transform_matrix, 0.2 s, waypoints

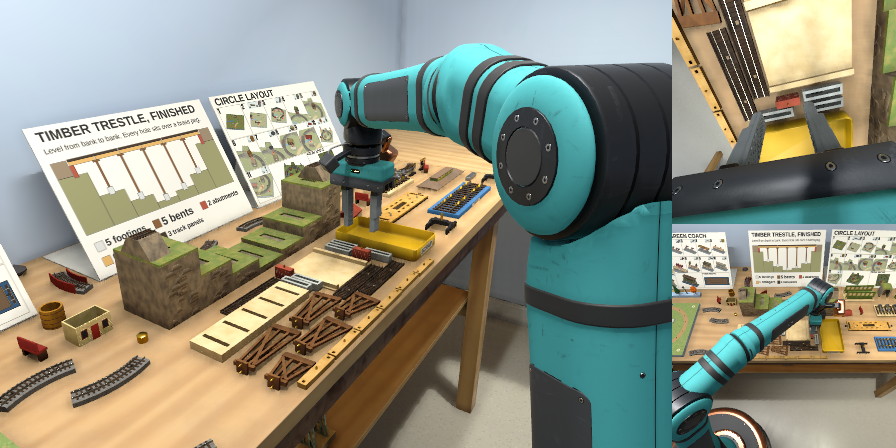R 745 133 86, 0 0 -100, 60 80 0, 45. Base. Camera -134 241 445, 92 -6 -38, -7 -100 -1
matrix: -0.803 0.596 -0.004 0.745 0.596 0.803 -0.001 0.133 0.002 -0.003 -1.000 0.086; gripper: 0.045
base: 0.000 0.000 0.000

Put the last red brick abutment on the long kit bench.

matrix: -0.803 0.596 -0.006 0.730 0.596 0.803 -0.002 0.120 0.004 -0.005 -1.000 0.144
